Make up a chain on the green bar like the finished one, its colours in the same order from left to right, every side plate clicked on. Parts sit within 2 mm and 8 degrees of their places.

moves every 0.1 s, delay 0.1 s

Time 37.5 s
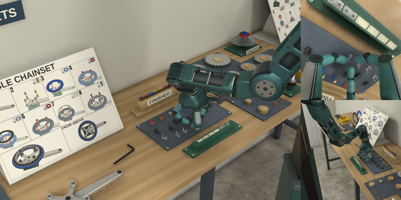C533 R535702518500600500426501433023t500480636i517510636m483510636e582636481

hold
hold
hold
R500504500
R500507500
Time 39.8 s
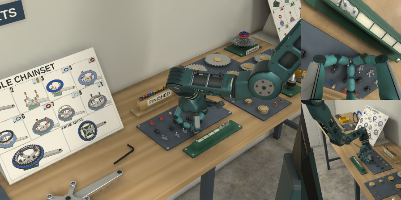C533 R535707518500600500426500433012t500486636i512507636m488507636e581635481

Rt500501499i498499499
hold
hold
R500499500
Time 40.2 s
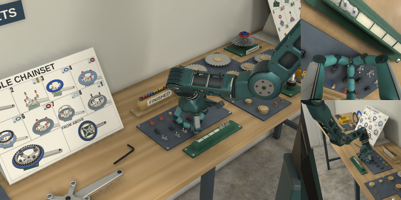C533 R535707518500600500426500433012t500486636i512507636m488507636e581635481

R500496500
R501492500500498500500
R503488499500495500500
R506486496500488500500
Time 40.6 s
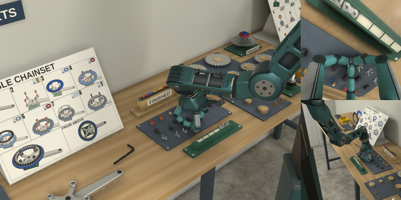C533 R536704518500600500428500430012t500486636i512507636m488507636e583636480

R509485494500479500500
R515486491500468500500
R519488489500459500500
R522492487500452500500
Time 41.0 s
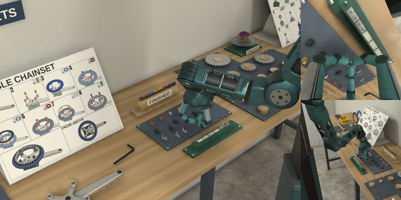C533 R541698514500600500465500406012t500486636i512507636m488507636e597641474

R523494486500449500500
R523497486500450500500
R521499487500454500500
R517500490500462500500
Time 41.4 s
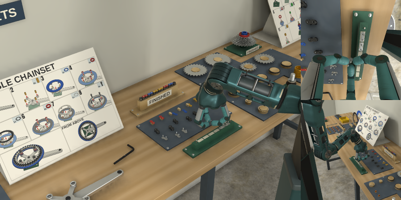C533 R551696508500600500536500407012t500486636i512507636m488507636e617644466

R513501493500471501500
R508504495500482501500
R504506497500490500500
R502507499
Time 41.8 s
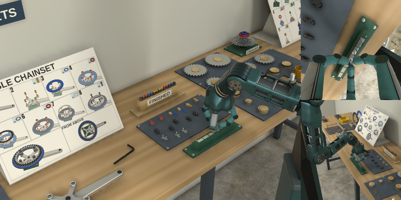C533 R555697506499600500562501421012t500486636i512507636m488507636e624643463

R501508500
R500507500
R500505500
hold
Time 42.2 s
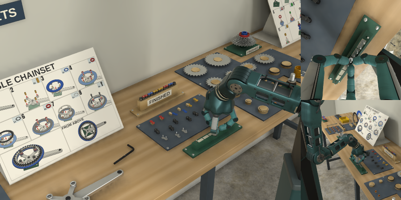C533 R555700506500600500563500423012t500486636i512507636m488507636e625643462

hold
Rm501498499
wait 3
R501500501
hold
R500500500
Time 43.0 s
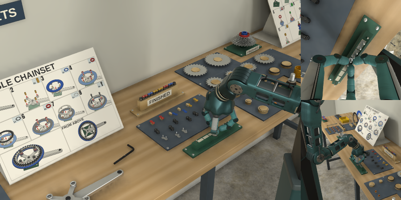C533 R555700506500600500563500423012t500486636i512507636m488507636e625643462

hold
Ri499498499m501498500
Rm501499500
Rt500501500i500499500m500499500
Rt500499500i501500500m499500500
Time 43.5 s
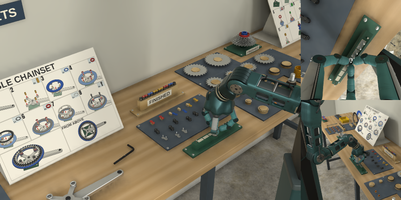C533 R555700506500600500563500423012t500486636i512507636m488507636e625643462

R500499499t500498500i501501500m499501500
hold
R501499498i502501500m499501500
R502500497
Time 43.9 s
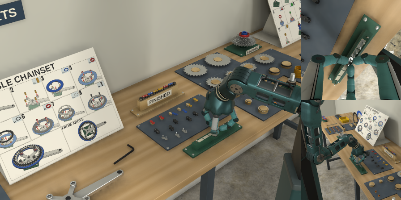C533 R555700506500600500563500423015t500484636i513508636m487508636e625643462

R502502498
R501503499
R500502499
R500502497m499501501
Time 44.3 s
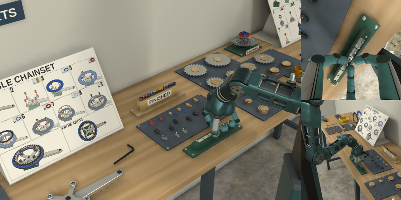C533 R556700505500600500563500423016t500484636i514508636m486508636e626643462

Rt500499501i500500501
R501501497
hold
Rt500499502
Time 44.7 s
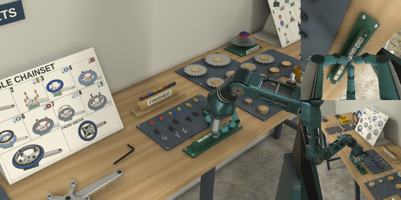C533 R556700504500600500563501423017t500483636i514508637m486508637e626643462

R500500501
R499499502
R499499502
Rt500500501
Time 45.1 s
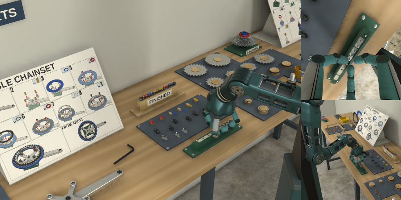C533 R556700505500600500563500423017t500483637i514508637m485508637e626643462

hold
hold
R500498500t500496500i503502500m497501500
R500496500
R500494500t500497499
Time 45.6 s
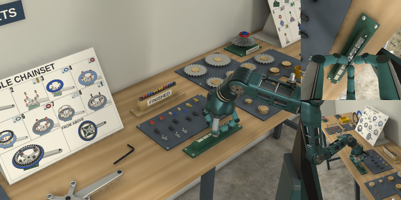C533 R555699505500600500563500423020t500482637i515509637m484509637e626643462

R499492500
R494492500500505500500
R487495500500511500500
R474498499499521500500
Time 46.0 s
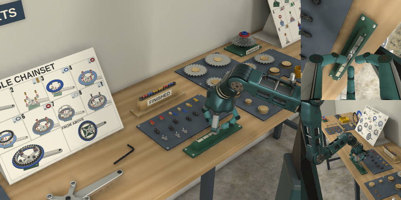C533 R555697505500600500561500421023t500480637i517510637m483510637e625643462

R461500499500532500500
R449502500500542499500
R443504499500548500500
R444505499500546500500
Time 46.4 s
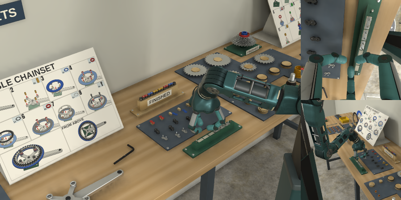C533 R536697504500600500512500401023t500480636i517510637m483510637e598642471

R450507499500541500500
R458508499500536500500
R465509499500531500500
R475508500500523500500
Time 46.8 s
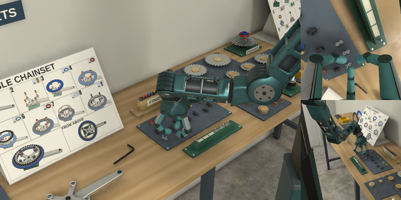C533 R516700504500600500455500411023t500480636i517510637m483510637e569629476

R486506500500514500500
R495504500500506500500
hold
R500500500
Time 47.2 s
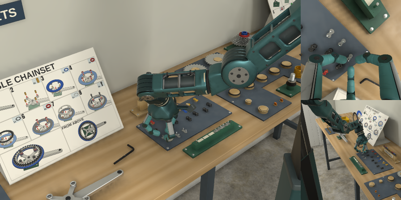C533 R510702504501600500440500420023t500480636i517510637m483510637e561623477

hold
hold
hold
R501504500
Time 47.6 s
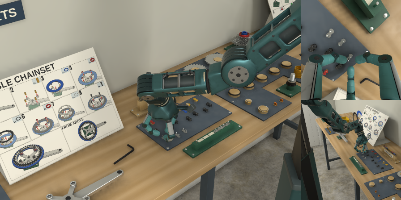C533 R510702504500600500440500420023t500480636i517510637m483510637e560622478

R501507500500499500500
R501509500
R500509500
R500507500
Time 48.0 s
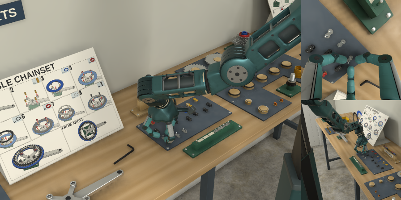C533 R510705504500600500441500420023t500480636i517510637m483510637e559621478

R499503500
R500501500
hold
R501501500500499500500
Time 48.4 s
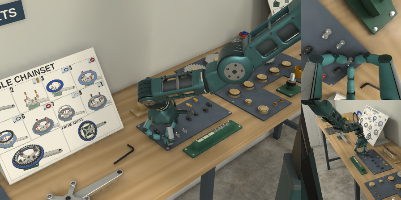C533 R510706504500600500441500420023t500480636i517510637m483510636e558620478

hold
R501501500500500500500
Rt500504500i498499500m502499500
Rt500506500i496498500m504498500
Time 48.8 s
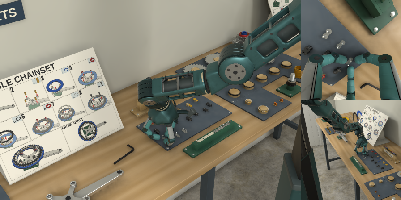C533 R510706504500600500441500419023t500480636i517510636m483510636e558621478

hold
R500501500t500504500i496498500m504498500
Rt500504500i496498500m504498500
Ri496498500m504498500
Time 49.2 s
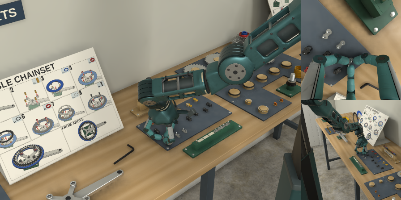C533 R510707504500600500441500419012t500486636i513508636m487507636e558620478

Rt500500499i499499499m501499499
Rt500501498i497499497m502499497
hold
Ri498499499m502499499
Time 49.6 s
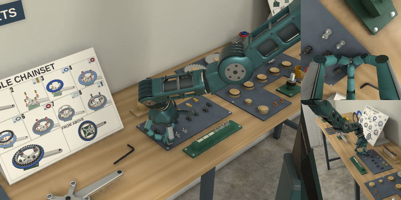C533 R510707504500600500441500419012t500486636i513507636m487507636e558620478

hold
hold
R500499500
R501497500
